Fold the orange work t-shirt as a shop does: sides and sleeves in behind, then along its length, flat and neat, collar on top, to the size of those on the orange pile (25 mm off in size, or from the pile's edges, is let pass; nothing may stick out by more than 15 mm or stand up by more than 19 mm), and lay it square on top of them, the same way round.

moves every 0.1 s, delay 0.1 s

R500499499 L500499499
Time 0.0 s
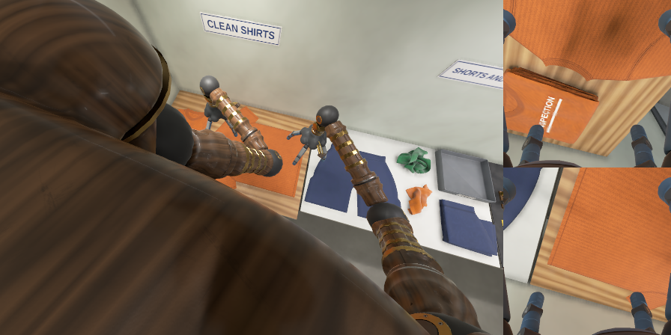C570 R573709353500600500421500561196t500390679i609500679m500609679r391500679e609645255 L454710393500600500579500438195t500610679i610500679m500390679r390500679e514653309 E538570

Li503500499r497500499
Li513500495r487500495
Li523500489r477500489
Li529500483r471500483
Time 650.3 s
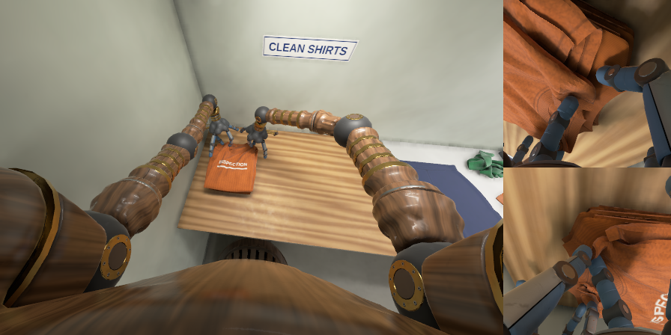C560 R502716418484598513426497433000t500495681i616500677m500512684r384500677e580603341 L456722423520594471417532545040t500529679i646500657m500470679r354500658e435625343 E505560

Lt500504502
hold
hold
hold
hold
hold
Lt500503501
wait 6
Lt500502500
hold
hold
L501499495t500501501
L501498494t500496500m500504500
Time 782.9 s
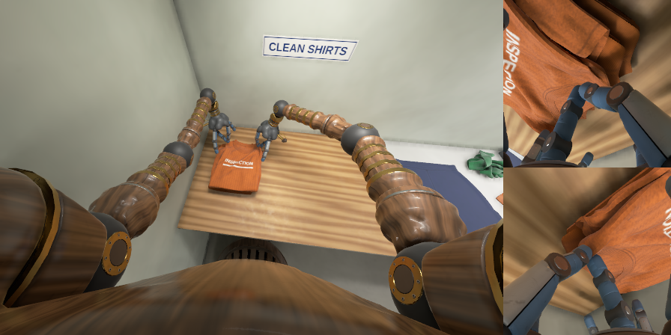C560 R514713414468594491406467495000t500495681i616500677m500513682r384500677e588608337 L458710423522594474411530533000t500500676i617500676m501489683r383500676e429632337 E505560

R500493498500498500500 L495491497501498505500t500500499i499500501m499514492r501500501
R500494499500498500500 L494492498500498504500t500503501m499509495r506500503
R500495499501498500500 L493495498500497504500i497500501r502500501
R500496499 L494496498501498504500t500503501i503500498r496500498
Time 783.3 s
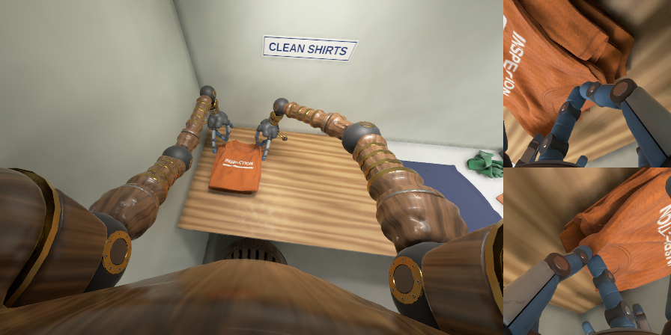C560 R514711414468594490406467492000t500495681i616500677m500513682r384500677e588607337 L455707422517596476407524530000t500502675i625500673m501488682r376500673e428634335 E505560

R501497499500499500500 L495497497501498504500t500503501i506500496r494500497
R501497499 L495498497501498503500i505500497r496500497
R500497498500499500500 L495499498500499503500i504500498m499507496r498500498
L497498499500499502500r498500498
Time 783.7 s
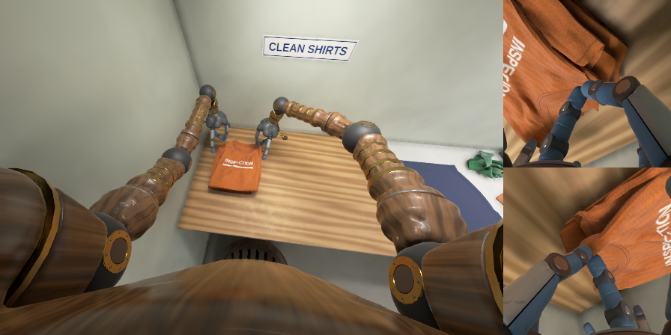C560 R514710415468594490406467491000t500495681i616500677m500513682r384500677e588607337 L452706422512597478405518526000t500504676i629500670m501489681r371500670e427636334 E505560

R500498499500499500500 L498498499501499502500i501500499
hold
L500499498500500500500r499500500
Lt500501500
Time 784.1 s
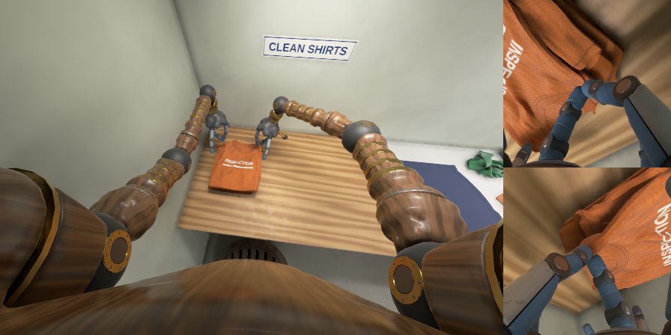C560 R514709414468594489406467489000t500495681i616500677m500513682r384500677e588606338 L451706422510597478404515525000t500505676i631500669m501490681r369500669e427636333 E505560

hold
hold
Lt500501501
L500499500
R500500499
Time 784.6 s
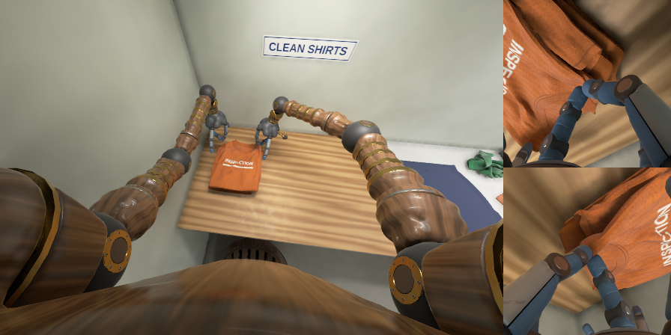C560 R514709414468594489406467489000t500495681i616500677m500513682r384500677e588606338 L451706422510597478405516525000t500506676i631500669m501490680r368500669e427636333 E505560

L500499500t500501500
Lm500505497
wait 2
L501499498t500504501i502500499m499501498r498500499
L502500498t500516503i508500495m499488500r493500495
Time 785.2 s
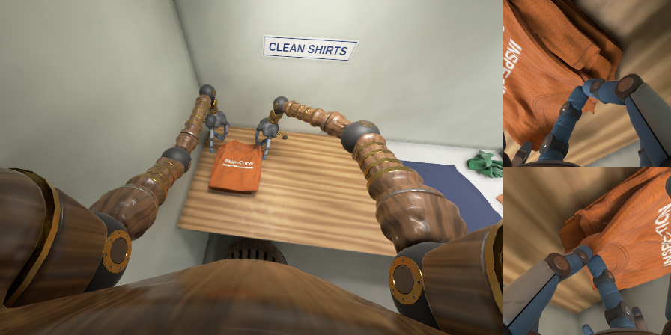C560 R513710415468594489406467489000t500495681i616500677m500513682r384500677e587607338 L451706423510597478405516525000t500506676i631500669m501491680r368500669e427635334 E505560

L502500498t500523502i513500491m500475501r488500491
L502501497t500521500i512500491m500473501r488500490
L503501497501501500500t500516500m500482500
L504501498m500492500
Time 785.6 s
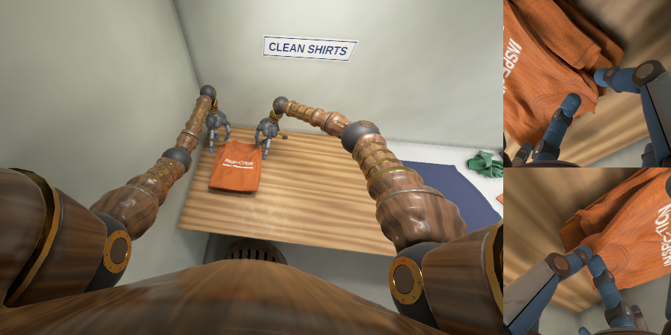C560 R513710415468594489406467489000t500495681i616500677m500513682r384500677e587607338 L451707422510597478405516525038t500529678i643500660m500471680r357500660e427636334 E505560

L504501498t500503501m500498500r496500496
L504501498
L504502498501501500500t500499500
L504502498t500499500m500501500
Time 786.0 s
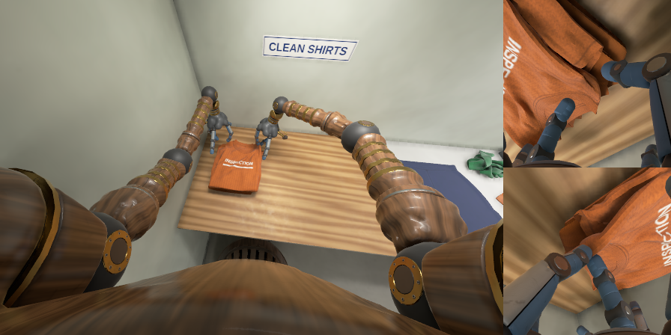C560 R513710415468594489406467489000t500495681i616500677m500513682r384500677e587607338 L453708422510597479405515526053t500537679i645500659m500464679r357500660e428636333 E505560

L503501498
hold
Lt500499500m500501499
L500499498
hold
L501500498
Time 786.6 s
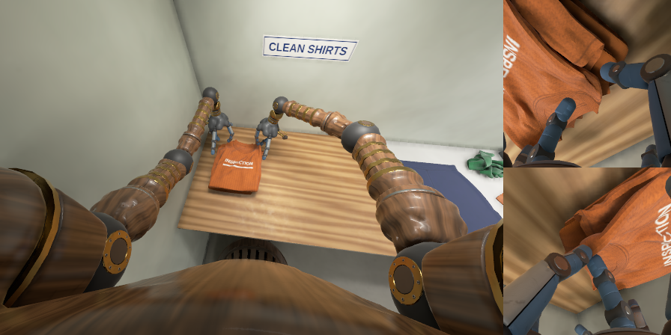C560 R513710415468594489406467489000t500495681i616500677m500513682r384500677e587607338 L454709422510597479405515527050t500535679i645500659m500465679r357500660e428637333 E505560

L503501498501501501500
L504502498
L505502497
L504502497
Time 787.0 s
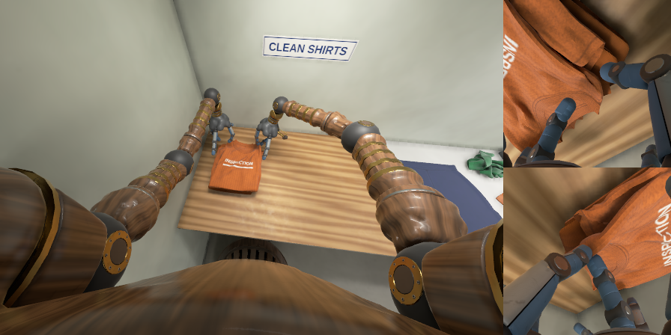C560 R513710415468594489406467489000t500495681i616500677m500513682r384500677e587607338 L455710422509598480405514528050t500535679i645500659m500465678r357500660e429637332 E505560

L503502498501501500500
L503501498
L503501498
L502500498
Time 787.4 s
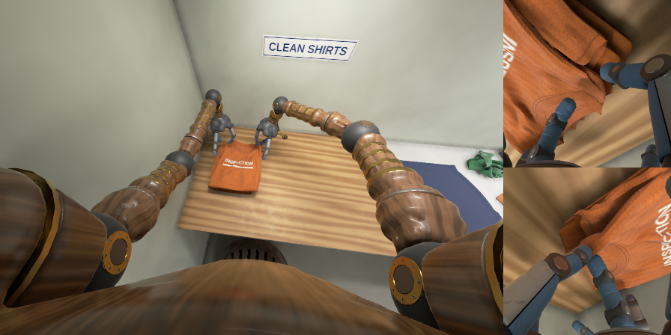C560 R513710415468594489406467489000t500495681i616500677m500513682r384500677e587607338 L457711421508598481405514529050t500535679i645500659m500465678r357500660e429638332 E505560

L502500498
hold
hold
hold
L501500499
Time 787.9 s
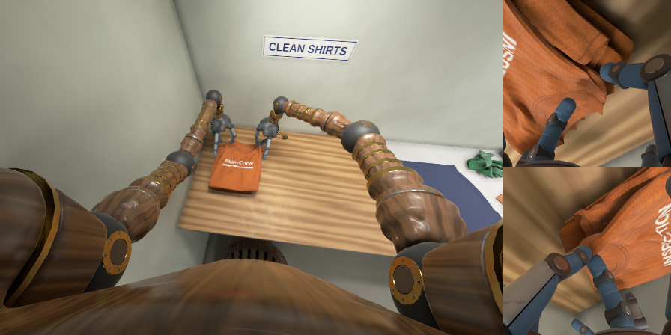C560 R513710415468594489406467489000t500495681i616500677m500513682r384500677e587607338 L457712421508598481405514529050t500535679i645500659m500465678r357500660e430638332 E505560

L501503499501500501500
L502505499
L503505499500499502500
L503506500500499502500
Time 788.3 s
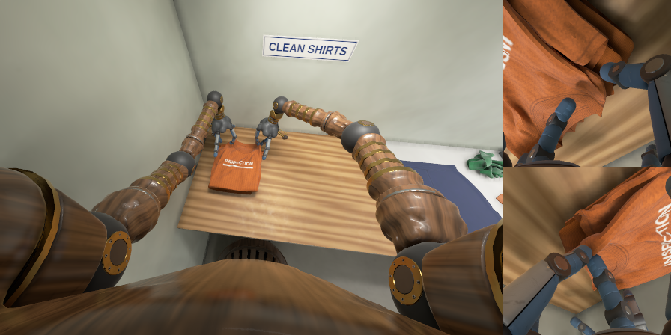C560 R513710415468594489406467489000t500495681i616500677m500513682r384500677e587607338 L458714421507598481405513529050t500535679i645500659m500465678r357500660e430638332 E505560

L503508500501499502500
L502509499501498503500
L502508499
L503508499500499502500
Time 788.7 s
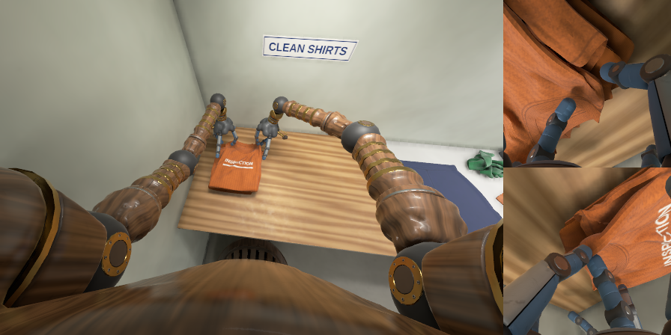C560 R513710415468594489406467489000t500495681i616500677m500513682r384500677e587607338 L459717422504598482404509527050t500535679i645500659m500465678r357500660e432638332 E505560

L503508500500499503500
L503507499
L502506499501499502500
L501505499
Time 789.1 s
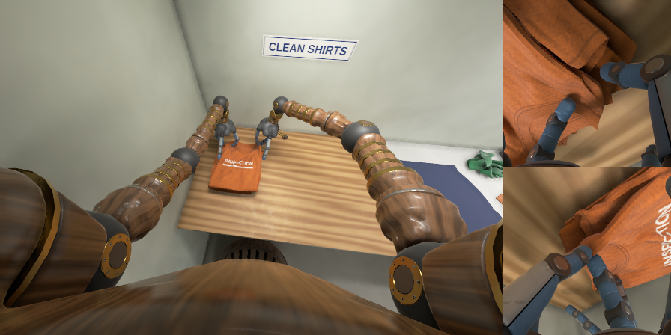C560 R513710415468594489406467489000t500495681i616500677m500513682r384500677e587607338 L460721422501598481404506526050t500535679i645500659m500465678r357500660e435636334 E505560

L501503499
hold
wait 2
Lt500496500m500504500r497500497
hold
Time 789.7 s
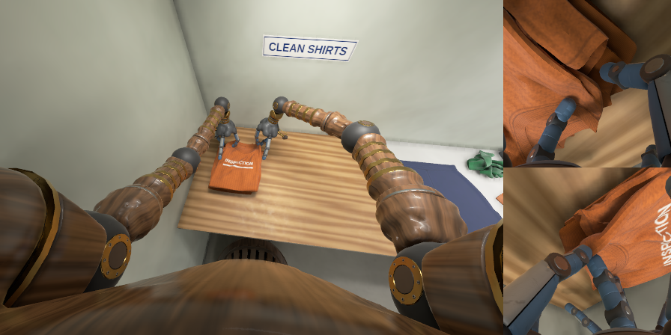C560 R513710415468594489406467489000t500495681i616500677m500513682r384500677e587607338 L460723423500598482403505525049t500534678i645500659m500465678r357500660e435636334 E505560

Lt500496500m500504500
Lt500496500m500504500
L501499498500500499500t500496500m500504500
Lt500496500m500504500
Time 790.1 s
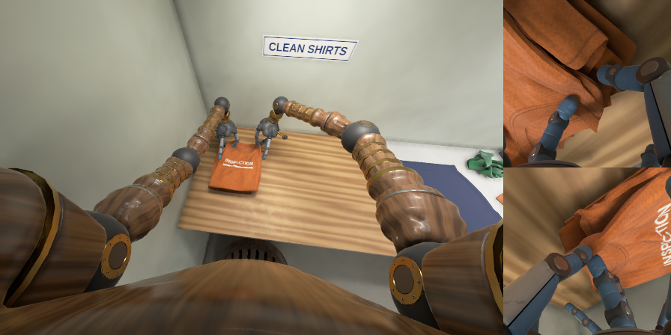C560 R513710415468594489406467489000t500495681i616500677m500513682r384500677e587607338 L460723423500598482403505525040t500529678i645500659m500470679r358500661e435636334 E505560

Lt500496500m500505500
L500499499500500499500t500496500m500505500
Lt500496500m500505500
L500499498500500499500t500496501m500505500
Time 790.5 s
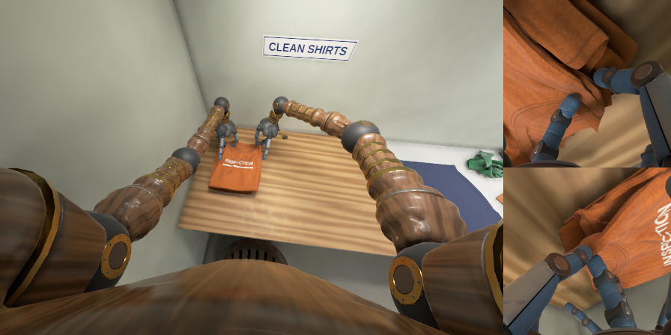C560 R513710415468594489406467489000t500495681i616500677m500513682r384500677e587607338 L460723423502598482403506525030t500524678i645500659m500475679r358500661e435636334 E505560

Lt500496501m500505500
Lt500495500m500506500
L500499498499500499500t500494500m500506500
Lt500494500m500506500
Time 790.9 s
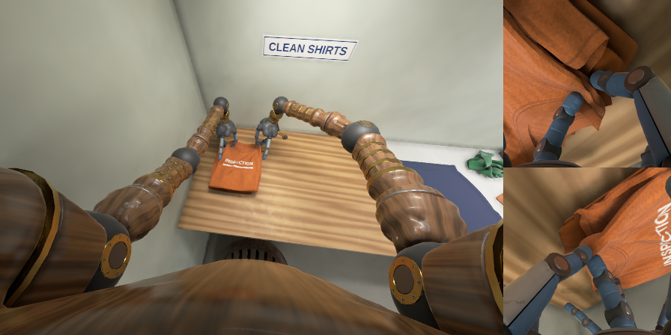C560 R513710415468594489406467489000t500495681i616500677m500513682r384500677e587607338 L460723423503598482403507525019t500518679i645500659m500480679r358500661e435636334 E505560

L500498498500500499500t500495500m500507499
Lt500494500m500507499
Lt500494500m500507499
L501498499500500499500t500494499m500507499
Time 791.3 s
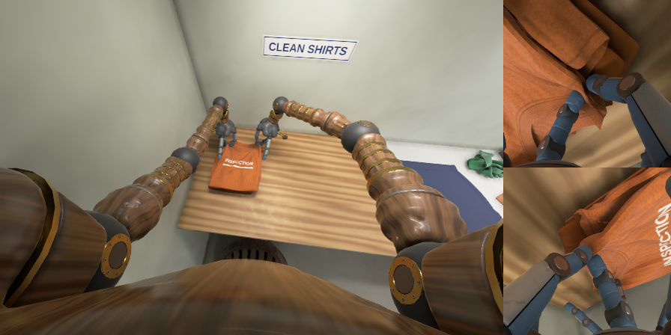C560 R513710415468594489406467489000t500495681i616500677m500513682r384500677e587607338 L460723423504598481404509525005t500511679i645500659m500486680r358500661e435636334 E505560

Lt500493500m500509500
Lt500490498i501500499m500512496r497500497
L500500498t500481489i498500502m500525484r500500499
Lt500471482i494500505m500539473r503500503
